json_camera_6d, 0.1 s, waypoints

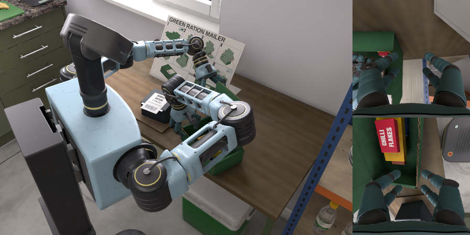R 41 38 1248, 21 62 75, -83 52 -20, 40, tips 19 -28 131, 19 28 131, -19 28 131, -19 -28 131. L 159 -90 1340, 38 92 -2, 86 -35 38, 52, tips 19 34 131, 19 -34 131, -19 -34 131, -19 34 131. Base. Camera 1815, 1 -74 -68
{"right": {"position": [0.041, 0.038, 1.248], "rotation": [0.512, 0.586, -0.628, -0.833, 0.517, -0.197], "gripper": 0.040, "thumb": [0.019, -0.028, 0.131], "index": [0.019, 0.028, 0.131], "middle": [-0.019, 0.028, 0.131], "ring": [-0.019, -0.028, 0.131]}, "left": {"position": [0.159, -0.090, 1.340], "rotation": [-0.341, 0.160, 0.926, 0.859, -0.347, 0.376], "gripper": 0.052, "thumb": [0.019, 0.034, 0.131], "index": [0.019, -0.034, 0.131], "middle": [-0.019, -0.034, 0.131], "ring": [-0.019, 0.034, 0.131]}, "base": [0.000, 0.000, 0.000]}

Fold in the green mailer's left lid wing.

{"right": {"position": [0.041, 0.038, 1.248], "rotation": [0.514, 0.587, -0.626, -0.833, 0.515, -0.201], "gripper": 0.040, "thumb": [0.019, -0.028, 0.131], "index": [0.019, 0.028, 0.131], "middle": [-0.019, 0.028, 0.131], "ring": [-0.019, -0.029, 0.131]}, "left": {"position": [0.161, -0.088, 1.339], "rotation": [-0.344, 0.155, 0.926, 0.857, -0.352, 0.377], "gripper": 0.052, "thumb": [0.019, 0.034, 0.131], "index": [0.019, -0.034, 0.132], "middle": [-0.019, -0.034, 0.132], "ring": [-0.019, 0.034, 0.131]}, "base": [0.000, 0.000, 0.000]}
